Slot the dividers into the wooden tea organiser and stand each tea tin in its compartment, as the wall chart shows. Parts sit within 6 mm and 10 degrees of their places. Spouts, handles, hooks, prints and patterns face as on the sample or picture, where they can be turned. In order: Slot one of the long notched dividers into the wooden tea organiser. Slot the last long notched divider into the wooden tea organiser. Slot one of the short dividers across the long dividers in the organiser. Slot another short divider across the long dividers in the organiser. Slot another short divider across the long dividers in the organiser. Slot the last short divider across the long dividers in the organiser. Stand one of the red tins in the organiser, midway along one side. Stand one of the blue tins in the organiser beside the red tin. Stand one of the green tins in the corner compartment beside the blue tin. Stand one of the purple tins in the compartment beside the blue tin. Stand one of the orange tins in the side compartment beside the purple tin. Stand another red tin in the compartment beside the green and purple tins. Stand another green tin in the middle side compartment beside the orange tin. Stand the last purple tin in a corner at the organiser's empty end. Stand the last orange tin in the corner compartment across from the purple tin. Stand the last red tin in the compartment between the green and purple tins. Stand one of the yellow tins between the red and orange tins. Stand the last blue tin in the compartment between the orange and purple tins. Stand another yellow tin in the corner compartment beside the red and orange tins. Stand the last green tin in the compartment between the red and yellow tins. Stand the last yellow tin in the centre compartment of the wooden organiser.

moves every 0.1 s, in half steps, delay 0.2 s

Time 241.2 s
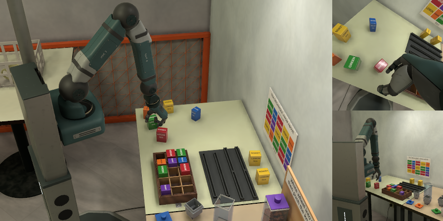C537 R481804641457590511590542506027t515518624i515576625m506543574e460659621

R480498583501432475500
R478498582502434473500
R478500582501434470500
R476500581502434468500
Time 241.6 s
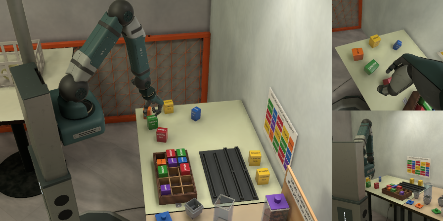C537 R479804658475596493581525553027t515518624i515576625m506543574e454661630

R476500583502434467500
R476500583503436465500
R475506578501440464500
R478524567502448468500
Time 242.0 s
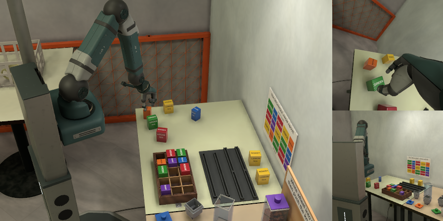C537 R476804675505599488549508587027t515518624i515576625m506543574e449664639

R481542553501460475500
R489546532501478486500
R495540513502492494500
R497526501
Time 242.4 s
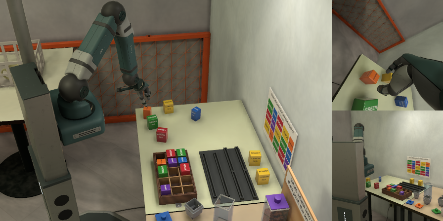C537 R473810688529595494517501599027t515518624i515576625m506543574e447673648

R498514499
hold
hold
hold
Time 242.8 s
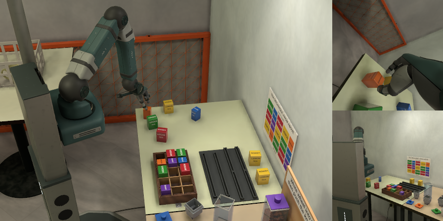C537 R472815689531595495516500599027t515518624i515576625m506543574e448677650

R501512498
R499526497
R498528499
R500524500
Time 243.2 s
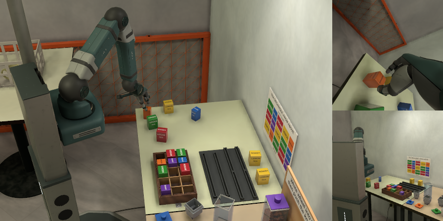C537 R472817689531595495516500599027t515518624i515576625m506543574e449679651

R500514500
hold
hold
Rt500505500i500496500
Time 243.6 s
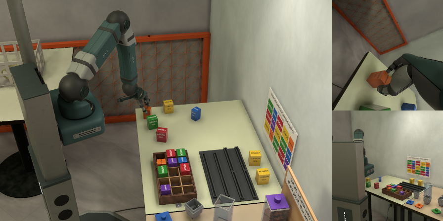C537 R472821689531595495516500599027t515518624i515576625m506543574e450682653

hold
Rt500505500i500496500
Rt500504500i500496500
Rt500504500i500496500
Rt500504500i500496500
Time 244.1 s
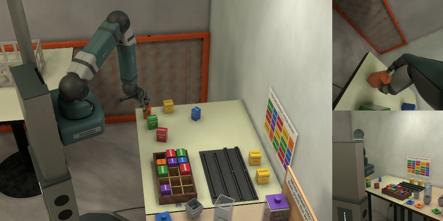C537 R472821689531595495516500599020t515522624i515572625m506543574e450682653

Rt500501500i499500500
Rt500504499i500496499m500500499
Ri500495499m500500497
Rt500506499i501494499
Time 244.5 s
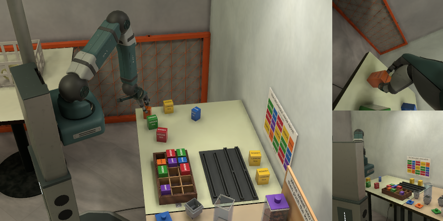C537 R472821689531595495516500599017t515524625i515571625m506543574e450682653

Rt500505499m500500497
Rm500500497
Rm500500497
Rm500500497
